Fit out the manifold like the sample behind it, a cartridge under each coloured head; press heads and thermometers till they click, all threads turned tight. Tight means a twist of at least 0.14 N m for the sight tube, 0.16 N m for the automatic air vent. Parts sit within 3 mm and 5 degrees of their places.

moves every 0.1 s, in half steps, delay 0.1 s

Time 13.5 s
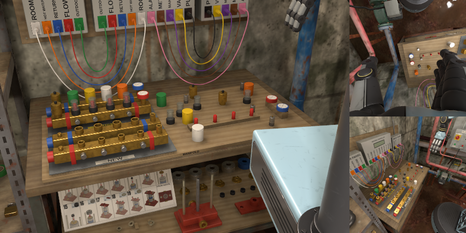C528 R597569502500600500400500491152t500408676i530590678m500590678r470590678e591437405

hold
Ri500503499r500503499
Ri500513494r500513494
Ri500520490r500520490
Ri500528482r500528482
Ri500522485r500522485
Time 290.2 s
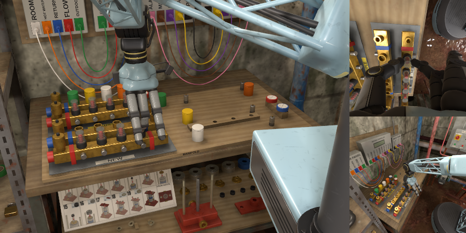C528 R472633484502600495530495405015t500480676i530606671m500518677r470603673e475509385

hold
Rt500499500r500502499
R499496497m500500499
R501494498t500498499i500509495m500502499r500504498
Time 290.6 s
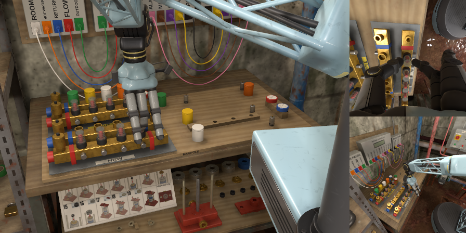C528 R471632484502600495530495405020t500477676i530597677m500520678r470606671e475509385

R500488500t500493499i500508495m500507500r500508495
R502480501t500489499i500521486m500511501r500511492
R503472503500498500500i500515490r500507495
R506470511500492500500t500494500i500520485r500505496
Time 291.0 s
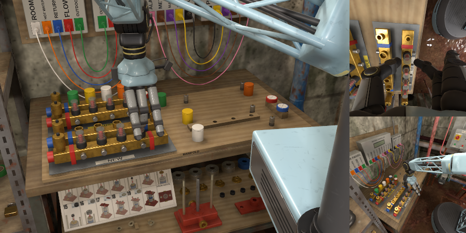C528 R471629484501600495530495405035t500470675i530608670m500528678r470614666e476507385

R514480529500476500500t500498500i500511491r500505496
R523492550500458500500i500508493r500506495
R531500573500440500500r500507494e518504568
R540500589500428500500i500505496e524506581
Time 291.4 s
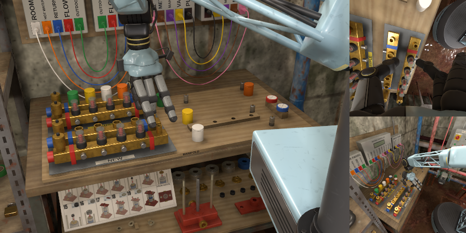C528 R475626492503600495552495415042t500466675i530620661m500531678r470620661e478504390

R545500598500422500500e532504588
R546500600502418501500e537504590
R546500600502418501500e543504588
R546498600502418501500e544506584
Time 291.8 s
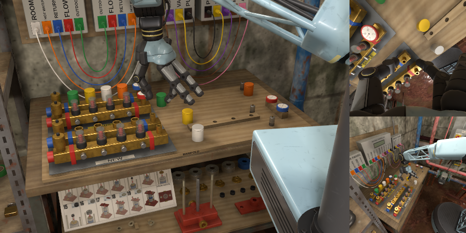C528 R484626513505600498591495460042t500466675i530624657m500531678r470624657e485506409

R546498600501416503500e549506584
R546500600502416501500
R546502602502418501500
R546512600502418501500
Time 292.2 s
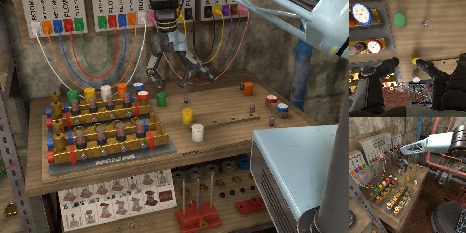C528 R494626536505600501597495523042t500466675i530625657m500531678r470624657e495507428

R546526600502418501500
R541544587502428501500e555548578
R531558568502444501500e543556564
R518550542501464503500e529542542
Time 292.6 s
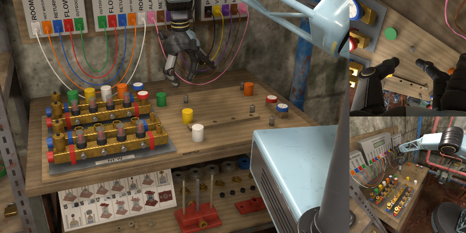C528 R503633556504600503569495572042t500466675i530625657m500531678r470624657e509515447

R509530521501482503500
R504512506502494501500
R500506500
hold
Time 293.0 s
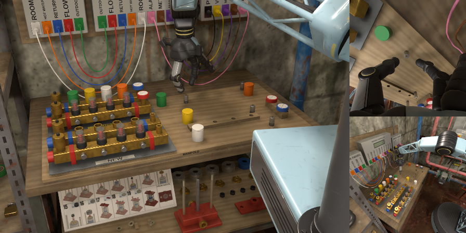C528 R505639560503600504559495580042t500466675i530625657m500531678r470624657e513522453

hold
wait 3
R500502500
hold
hold
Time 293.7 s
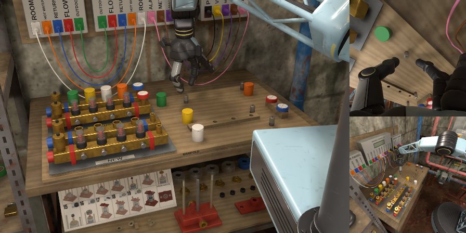C528 R505639560503600504560495580042t500466675i530625657m500531678r470624657e513522453

hold
R499508497t500502500m500497500
R499518497t500504500m500495500
R499528497
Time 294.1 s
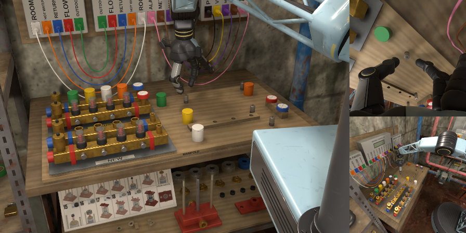C528 R505641560503600504560495580040t500467675i530625657m500530678r470624657e513522453

R501532498t500504500m500495500
R500532500t500504500m500495500
R500530500t500504500m500495500
R500520500t500504500m500495500
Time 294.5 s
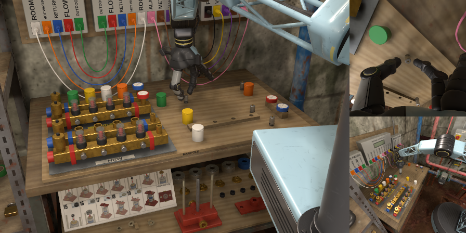C528 R504647560503600504560495580029t500471675i530625657m500524678r470624657e513526454

R500510500t500504500m500495500
R500504500t500504500m500495500
Rt500504500m500495500
Rt500504501m500495500
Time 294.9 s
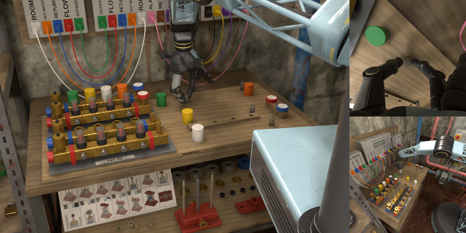C528 R504650560503600504560495580020t500476675i530625657m500519678r470624657e513528455

Rt500504501m500495500
Rt500504500m500499500
Rt500501499i500499501m500496498
Rt500504498i500496503m500491496r500498502
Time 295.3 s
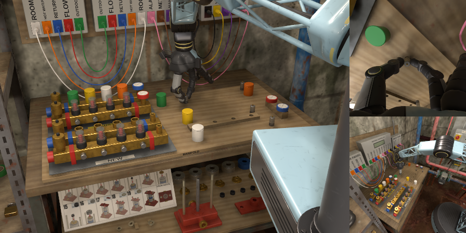C528 R504650560503600504560495580014t500479676i530625657m500517679r470624657e513528454

Rt500507497i500493506m500485494r500493506
Rt500509497i500493506m500485494r500491508
Ri500492506r500491507
R501498498t500509497i500492506r500491507
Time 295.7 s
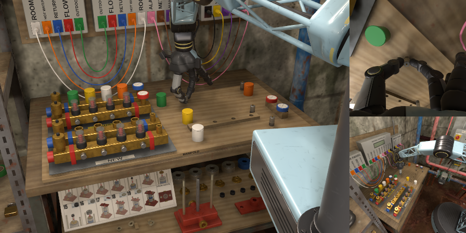C528 R504650560503600504560495580012t500479676i530618662m500514678r470618663e513528454

R497492497i500492506r500493505
R488480491i500492505
R470454473500498500500i500492505
R449428454i500493505r500499501
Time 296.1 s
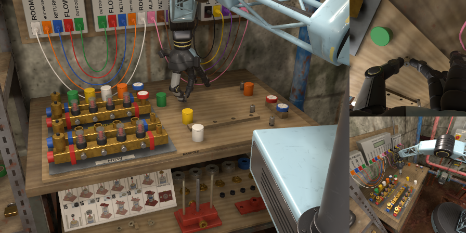C528 R503647558503600504560495580012t500479676i530608670m500514678r470609670e512526453

R427410434i500492504r500498501e453428428
R413408420501498498500i500495502r500499501e445430416
R402424412i500500499e450438415
R398444410498496499500i500497501e454454420
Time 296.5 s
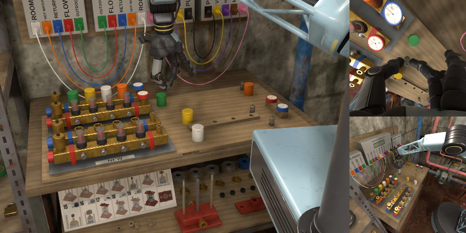C528 R489631546502600505559494581012t500479676i530600674m500514678r470605672e503511439

R398470410i500494503e454474426
R398490410498498499500
R400498411498498499500
R400498411500496500500
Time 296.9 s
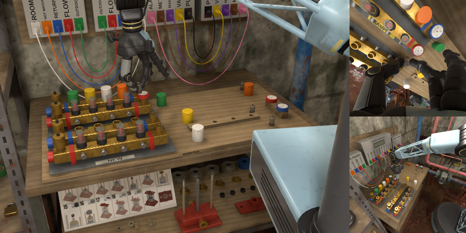C528 R464623523503600505557494582012t500479676i530596676m500514678r470606672e493504422

R400498411e462500433
R398500410498498499500e462510433
R402504412498498499500
R406506417499496502500
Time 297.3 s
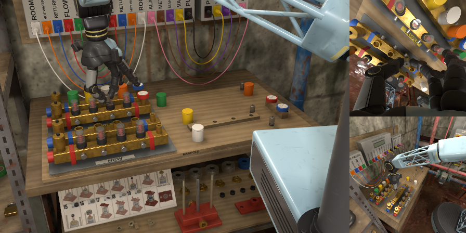C528 R442623504503600505555494583012t500479676i530595676m500514678r470606672e485504407

R422522430
R442540447
R465542469
R484526485
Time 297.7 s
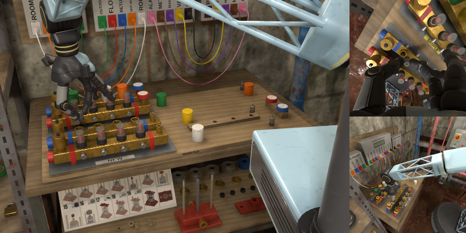C528 R427628491503600505554495584012t500479676i530595676m500514678r470606672e479508398

R496510494
hold
hold
hold
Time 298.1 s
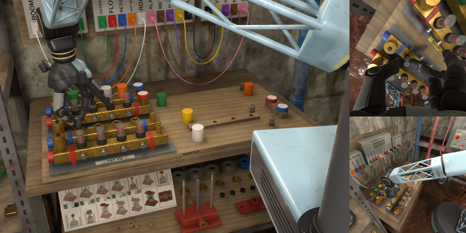C528 R425632488502600505554495584012t500479676i530595676m500514678r470606672e478510398

hold
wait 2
R499502502
R499506504501500498500
R501508503
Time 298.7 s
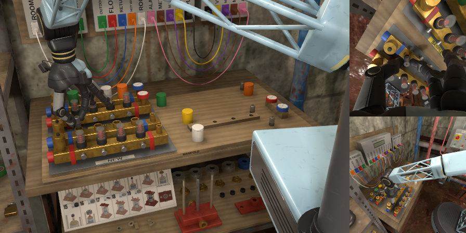C528 R425632489502600505554495584012t500479676i530595676m500514678r470606672e478510398

R500508500
R500506500
R500508500
R500508500
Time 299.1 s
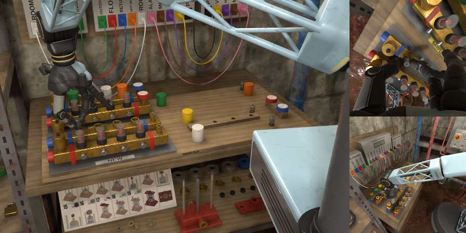C528 R425634489503600505554494584012t500479676i530595676m500514678r470606672e478512398

R502508501
R502508501e496508499
R502510501e496510500
R500510500e497508501
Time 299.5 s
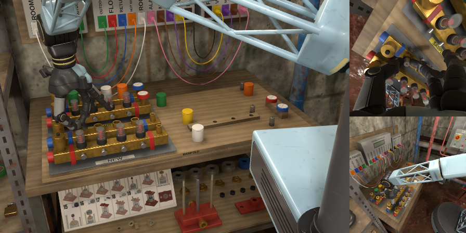C528 R425636489503600505554494584012t500479676i530595676m500514678r470606672e477513398

R502508501e497506501
hold
Rt500510496m500487495
hold
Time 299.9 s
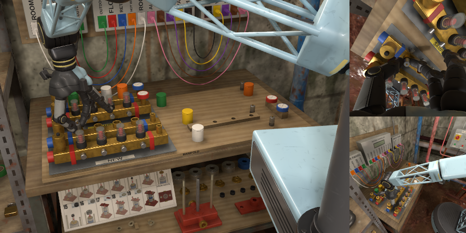C528 R425637489503600505554494584012t500479676i530595676m500514678r470606672e477514399

hold
Rt500504499m500493498r500501499
Rt500499500m500499500r500501500
R500498500m500500499
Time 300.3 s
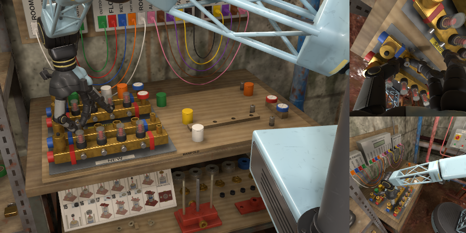C528 R425637489503600505554494584012t500480675i530595676m500515678r470606672e477514399

Rt500499500m500500499r500501499
Rt500499500m500501499
R500496500t500499500
R502488501t500495500i500502499m500505500r500502499
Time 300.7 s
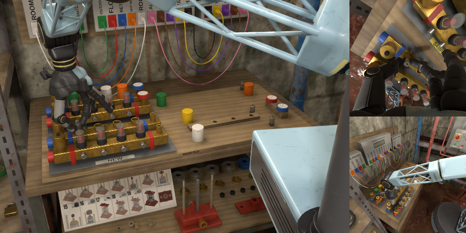C528 R425637489503600505554494584016t500477676i530595676m500517678r470605672e477514398

R506476500500498500500t500491500i500515492m500511500r500510493
R519458506500492500500t500489500i500522487m500513500r500513490
R536446512500486500500t500491500i500522485m500511500r500511492
R566456524500474500500t500495500i500515489r500511491
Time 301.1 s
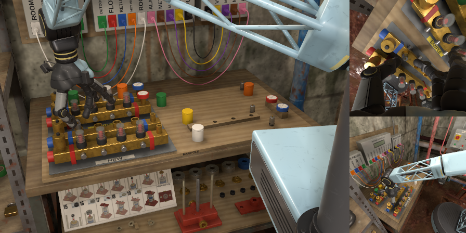C528 R427630490503600505550494586035t500469676i530611668m500527677r470615665e478510398

R594476533498464499500t500499500i500510492e537442521
R616490539498456499500r500504496e544442535
R625496543500452500500i500503497r500504496e553442545
R629498545500450500500e559444551
